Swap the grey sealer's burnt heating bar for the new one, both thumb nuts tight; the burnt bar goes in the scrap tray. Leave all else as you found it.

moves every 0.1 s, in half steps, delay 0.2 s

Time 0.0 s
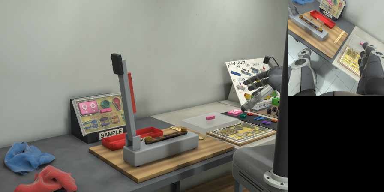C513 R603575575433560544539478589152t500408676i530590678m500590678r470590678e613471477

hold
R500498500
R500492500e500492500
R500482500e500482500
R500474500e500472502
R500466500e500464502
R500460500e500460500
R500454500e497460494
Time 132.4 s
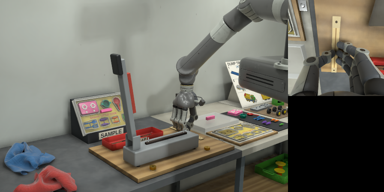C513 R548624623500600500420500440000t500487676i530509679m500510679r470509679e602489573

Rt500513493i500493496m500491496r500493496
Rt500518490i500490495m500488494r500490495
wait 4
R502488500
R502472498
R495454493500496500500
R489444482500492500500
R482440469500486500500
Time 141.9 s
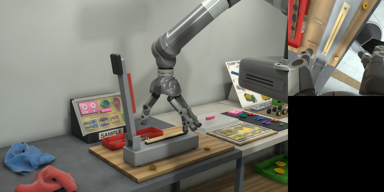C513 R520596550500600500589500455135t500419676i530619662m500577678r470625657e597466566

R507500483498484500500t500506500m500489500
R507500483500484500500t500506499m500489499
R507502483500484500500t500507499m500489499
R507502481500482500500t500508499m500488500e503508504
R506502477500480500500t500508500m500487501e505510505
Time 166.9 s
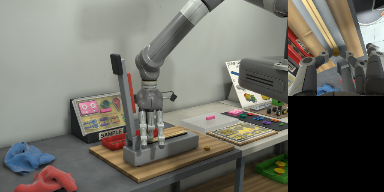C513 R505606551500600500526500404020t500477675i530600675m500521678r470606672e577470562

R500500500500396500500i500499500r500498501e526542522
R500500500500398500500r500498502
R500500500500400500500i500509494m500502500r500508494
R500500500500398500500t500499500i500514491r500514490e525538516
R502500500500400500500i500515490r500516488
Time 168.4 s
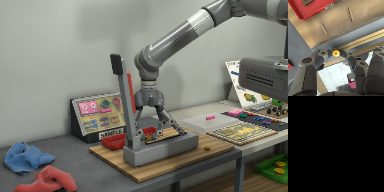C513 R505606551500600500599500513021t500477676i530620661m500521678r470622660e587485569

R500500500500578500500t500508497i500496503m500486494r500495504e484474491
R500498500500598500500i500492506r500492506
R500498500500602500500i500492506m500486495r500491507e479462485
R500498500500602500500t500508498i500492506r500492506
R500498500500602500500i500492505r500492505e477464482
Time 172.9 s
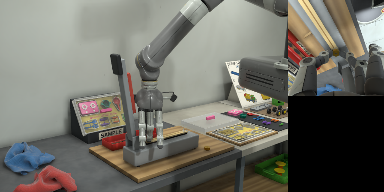C513 R505606551500600500507500400018t500478675i530603673m500520678r470601674e576468561

R498500500500496500500t500504499i500498501m500493498
R498500500500492500500t500501500i500501500m500499500r500501500
R500500500500472500500t500499500i500502499m500501500
R500500500500432500500t500497500m500502500e521528519
R500500500500404500500t500497500m500503500r500499500
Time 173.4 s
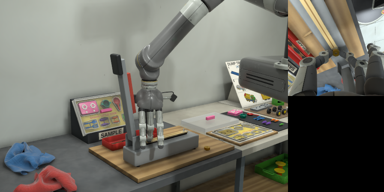C513 R505606551500600500525500403021t500477676i530603673m500521678r470602674e577469561

R500500502500396500500
R500500502500396500500e530540521
R500500498500398500500t500499500i500511493m500501500r500512492
R502500500500398500500t500499500i500514490m500501500r500515490e525536516
R502500500500398500500t500499500i500514490r500516489
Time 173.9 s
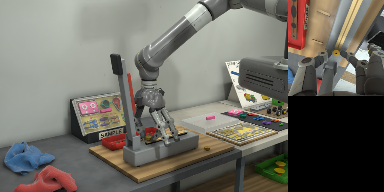C513 R505606551500600500591500459026t500474676i530605672m500524678r470603673e584480567

R500502500500408500500t500499500i500512491r500514490e518534511
R500500500500446500500i500509493r500510492
R500500500
Ri500502498
hold
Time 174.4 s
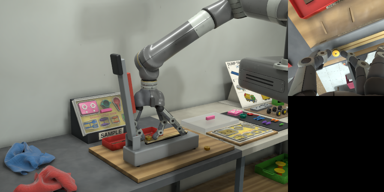C513 R505606551500600500598500522028t500473676i530623658m500525678r470623658e588486570

R500500500500502500500t500505500m500495500r500501499
R500500500500506500500
R500500500500512500500t500501500m500499500
R500500500500516500500t500503499i500502498m500494498r500498502
R500500500500526500500t500507498i500498501m500489496r500493506e498494498
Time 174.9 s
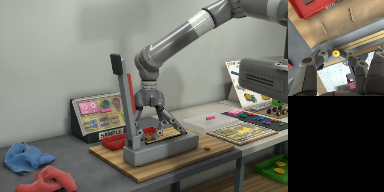C513 R505606551500600500599500517022t500476676i530622660m500521678r470625657e587486569

R500500500500558500500t500510497i500494505m500485495
R500498500500588500500i500493506m500486495r500492506e486468490
R500498500500600500500t500509497i500494504m500485495r500492506
R500498500500604500500i500495504r500492506e475466484
R500498500500602500500i500495503r500492505
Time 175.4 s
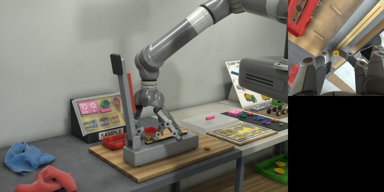C513 R505606551500600500590500455018t500478675i530613667m500520678r470615664e584479567

R500500500500602500500i500494504m500486495r500492505
R500498500500602500500t500508497r500492505e474462478
R500498500500592500500i500495503m500487495r500492505
R500498500500554500500t500507498m500488496r500492504
hold
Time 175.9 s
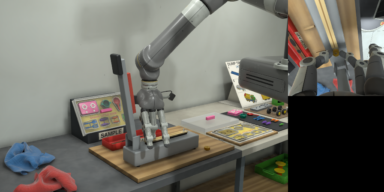C513 R505606551499600500510500400018t500478675i530604672m500520678r470602673e577469561

Ri500498501r500496502
Ri500498501r500496501
Rt500505498m500492497r500498501
R500500500500496500500t500501499i500501500m500498499r500501500
R500500500500482500500t500499500m500501500r500503499
R500500500500442500500t500498500m500502500e519526517
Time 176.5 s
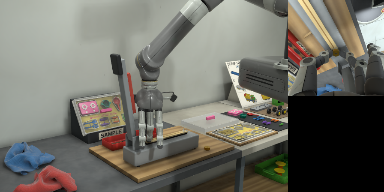C513 R505606551500600500509500400019t500478676i530602673m500520678r470596676e576469561

R500500500500408500500t500496500m500503500
R500500502500398500500i500501499m500503500e528540524
R500500500500398500500
R500500498500398500500i500510493r500513493e525538518
R500500500500396500500i500515490m500501500r500517490
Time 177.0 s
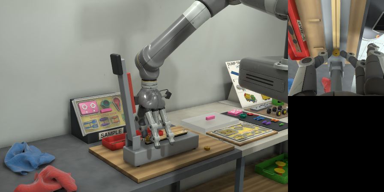C513 R505606551500600500571500429026t500474676i530603673m500524678r470598675e582477566

R502500500500398500500i500516488r500516490e523538514
R500500500500402500500r500513490
R500502500500434500500i500507494r500511491
R500500500500476502500i500504496
Ri500503497r500505496
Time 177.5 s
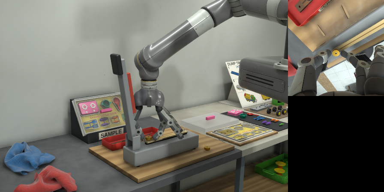C513 R505606551501600500599499516028t500473676i530621660m500525678r470618663e587486569

R500500500500500500500
R500500500
Rt500502500m500497500
R500500500500506500500t500505500m500494500
R500500500500512500500
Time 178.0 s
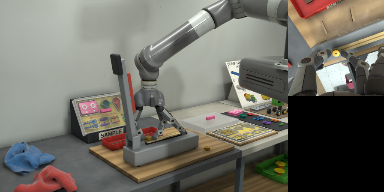C513 R505606551500600500598500522028t500473676i530624657m500525678r470625657e588486570

R500500500500516500500t500501500m500497499e500500500
R500500500500520500500t500503499i500497503m500493497r500498502
R500500500500546500500t500507497i500494505m500488495r500494505
R500498498500580500500t500509497i500493506m500486495r500491508e484472491
R500498498500598500500i500492506r500492507
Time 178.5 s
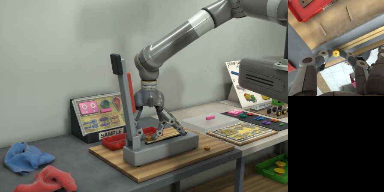C513 R505606551500600500600500498019t500477675i530622659m500520678r470623659e586484569

R500498500500602500500i500492506m500486495r500492506e479464485
R500498500500602500500i500492506r500492506
R500498500500604500500i500492505
R500498500500602500500i500492505r500498501e474464480
R500498500500598500500i500492505
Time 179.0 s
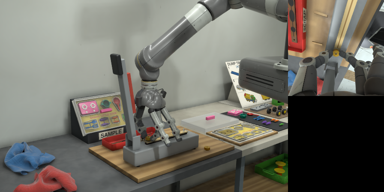C513 R505606551500600500562500422018t500478675i530611667m500520678r470609669e580474564

R498498500500566500500i500492505
R498498500500526500500i500492504r500497502
Rr500495503
Ri500496502
Rt500507498i500497501m500488496r500498501
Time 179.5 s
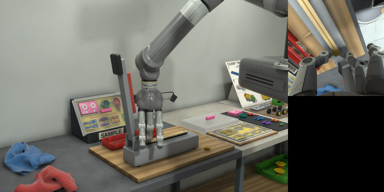C513 R505606551500600500506500400018t500478675i530599674m500520678r470607671e576469561

R498498500500494500500t500503499i500499500m500495498r500501499
R500498500500486500500t500499500i500502499m500501500r500503498
R500500500500454500500t500498500i500503499m500502500e517520513
R500500500500414500500t500497500m500503500
R500500500500398500500r500501500e528540524
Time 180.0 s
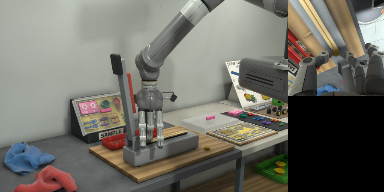C513 R505606551500600500515500401021t500477675i530597675m500521678r470605672e578470562

R500500500500396500500t500498500
R500500500500398500500i500511494m500501500r500507495e526540520
R500500500500398500500i500516490m500501500r500512491
R500500500500398500500t500499500i500516490m500501500r500512491e523538514
R500500500500398500500i500515489r500511492
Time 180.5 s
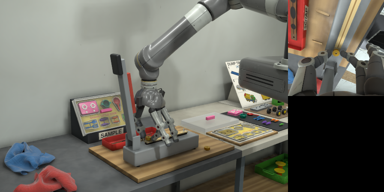C513 R505606551500600500590500457026t500474675i530604672m500524678r470609669e585481568

R502500500500422500500t500499500i500511491r500507494
R500500500500464502500i500508494
Rr500503497
R500500500i500502498
Rr500504496
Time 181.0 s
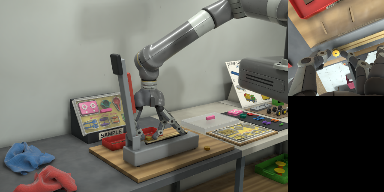C513 R505606551500600500598500522028t500473676i530623658m500524678r470622660e588486570

R502500500500504500500t500504500m500495500r500503497
R500500500500508500500
R500500500500514500500t500504500e498504500
R500500500500516500500t500501500m500498499
R500500500500538500500t500503499i500497503m500493498r500502498
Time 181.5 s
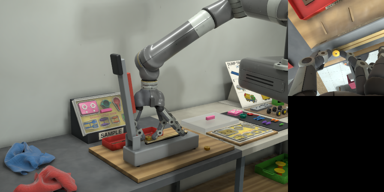C513 R505606551500600500599500513021t500477676i530624657m500521678r470621661e588486570

R500500500500572500500t500506498i500494505m500488496r500498502
R500500500500594500500t500508497i500493506m500487495r500494505e480466487
R500498500500602500500t500509497i500492506m500486495r500493506
R500498500500602500500i500492506r500492506e475468484
R498498500500602500500i500492506r500494504
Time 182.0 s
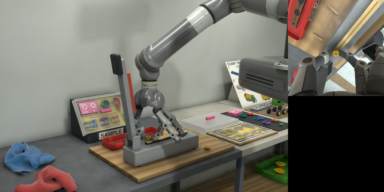C513 R505606551500600500585500448018t500478675i530617663m500519677r470615665e583479567

R500498500498602500500i500492505r500495503
R500498500500602500500i500492505r500496503e474468480
R498498500500578500500i500492505r500494503
R500498500500536500500i500492505
Ri500492504r500499500
